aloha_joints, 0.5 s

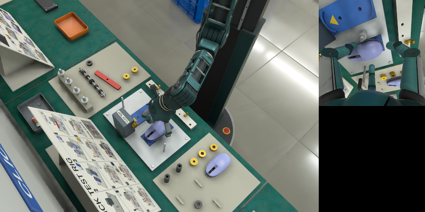R joints -7 -4 95 -37 -81 -105, 373 -27 59, -4 2 -100, -41 91 3, 79, tips 0 -47 152, 42 24 153, -42 24 152. Torso joints 838. Base. Camera 819 212 1051, -44 -25 -86, -54 84 3
[-0.121, -0.065, 1.651, -0.646, -1.420, -1.837, 0.54, 0.000, -0.047, 0.152, 0.042, 0.024, 0.153, -0.042, 0.024, 0.152, 0.838, 0.000, 0.000, 0.000]

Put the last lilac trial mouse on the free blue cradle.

[-0.452, 0.029, 1.617, -0.667, -1.723, -1.567, 0.53, 0.000, -0.048, 0.152, 0.041, 0.024, 0.152, -0.041, 0.024, 0.152, 0.838, 0.000, 0.000, 0.000]
